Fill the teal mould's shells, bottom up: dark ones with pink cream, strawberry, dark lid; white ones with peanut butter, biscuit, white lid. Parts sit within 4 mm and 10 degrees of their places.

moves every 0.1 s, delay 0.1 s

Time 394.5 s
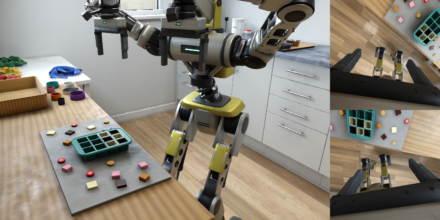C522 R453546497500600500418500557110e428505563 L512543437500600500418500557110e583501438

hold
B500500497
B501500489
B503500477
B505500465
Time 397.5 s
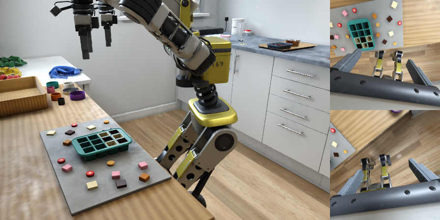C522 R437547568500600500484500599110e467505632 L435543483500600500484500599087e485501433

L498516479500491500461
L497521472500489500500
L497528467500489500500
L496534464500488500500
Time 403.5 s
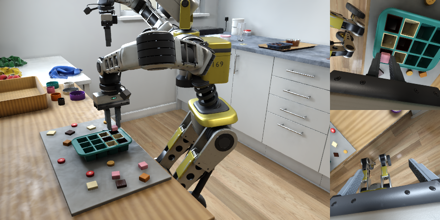C522 R437546568500600500484500599110e467505632 L455605467500600500415500448022e495527412

L500509499
L500505500500500500511
L500502500
hold
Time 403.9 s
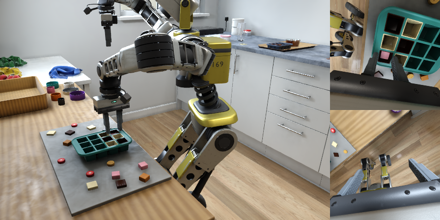C522 R437547568500600500484500599110e467505632 L455606467500600500415500448033e494528412

hold
L500499500
L502493497
L506488492
L512489483
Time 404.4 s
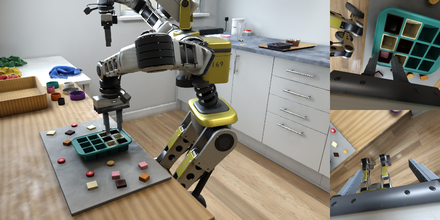C522 R436547568500600500484500599110e467505632 L455605466500600500415500448033e497528410

L518494473e538517482
L524498465500499500500e552524479
L527500460e556525485
L527500460
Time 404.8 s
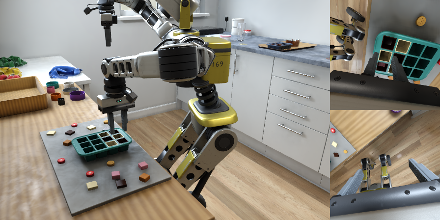C522 R437547567500600500484500599110e467505632 L465602452500600500415500447033e517536403

L527501460
L527504459
L526507460
L524513464
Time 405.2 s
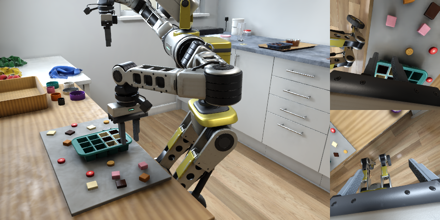C522 R437547567500600500484500599110e467505632 L475603437500600501415500447033e541549403

L520517470
L514516479499499500500
L508512488
L503507494
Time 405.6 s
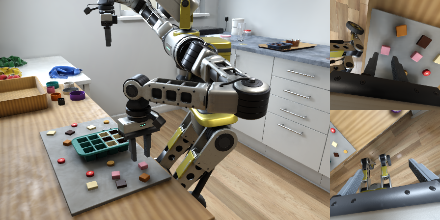C522 R437546567500600500484500599110e467505632 L482610425500600500415500447033e553555407

hold
L500500500
hold
hold
L501504501
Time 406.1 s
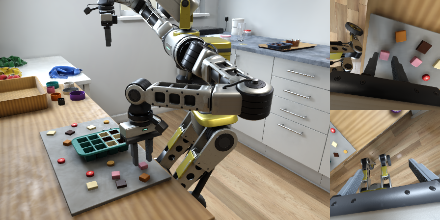C522 R437547568500600500484500599110e467505632 L483611425500600500416500446033e553555407

L501508501
L501507501
hold
L500501500
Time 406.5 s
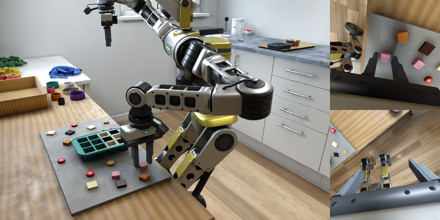C522 R437547567500600500484500599110e467505632 L483613425500600500416500446033e553555407

L500500500500500500488
L500500500
hold
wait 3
L500491500
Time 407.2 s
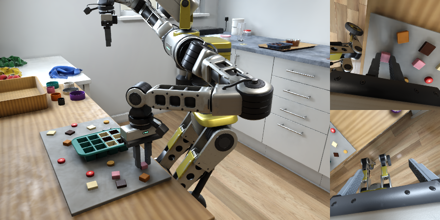C522 R437547568500600500484500599110e467505632 L483613425500600500416500446022e553555407

L499481501
L494476508
L488476517500501500500
L482481526
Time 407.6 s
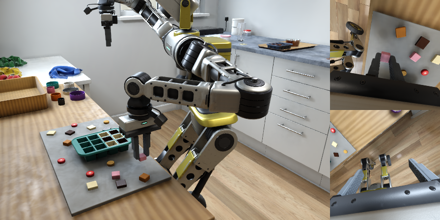C522 R437546567500600500484500599110e467505632 L481604428500600500415500447022e549553405

L477488532
L474496535
L474500536501501500500
L478503532501501500500
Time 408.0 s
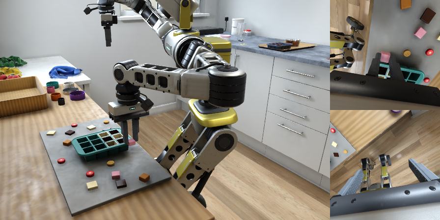C522 R436547568500600500484500599110e467505632 L471601443500600500415500448022e529543402

L481504526
L487503518e473488503
L492502511e483492503
L496501505e492495502
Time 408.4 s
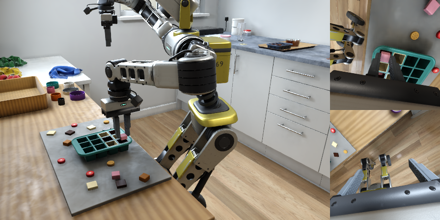C522 R436546568500600500484500599110e467505632 L465602451500600500415500448022e517537403

hold
hold
hold
hold
L500506499500501500500
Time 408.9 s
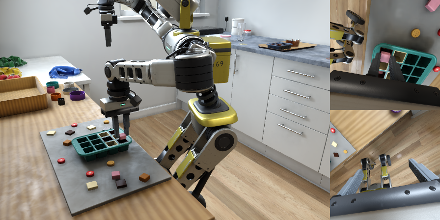C522 R437547568500600500484500599110e467505632 L464603452500600500415500448022e516537403

L500511498
L501510499
L500506500500500500511
hold
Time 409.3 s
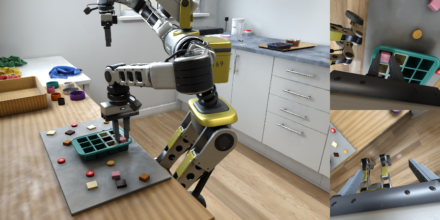C522 R437547567500600500484500599110e467505632 L464606451500600500414500449029e516538403

hold
hold
L500499499
L500493496500502500500
L501488491500505500500
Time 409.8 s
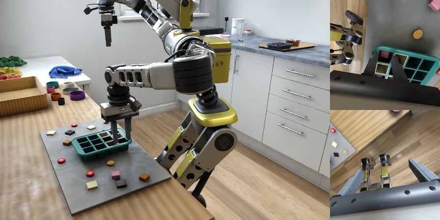C522 R437547568500600500484500599110e467505632 L464606451500600500414500449033e517538403

L501489480500507500500
L501494469500508500500
L501497460500509500500
L501500456500509500500
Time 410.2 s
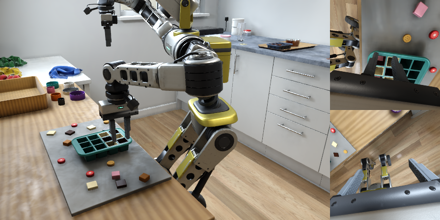C522 R437547568500600500484500599110e467505632 L465602441500600500409500458033e526541402

L501504454500509500500
L501508455499509500500
L501513459499509500500
L501517467499509500500
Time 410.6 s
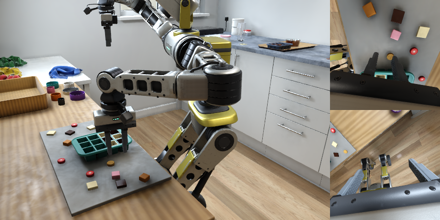C522 R437547567500600500484500599110e467505632 L465604422500600500404500471033e535545402

L500516477500507500500
L500513486500505500500
L500507494
L500502498499501500500
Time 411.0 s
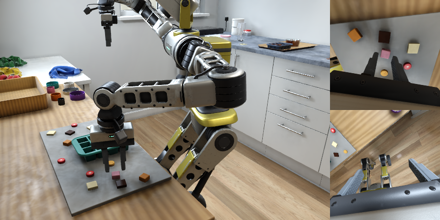C522 R437547568500600500484500599110e467505632 L465611413500600500402500480033e536546402

hold
hold
L500504501
L500508501
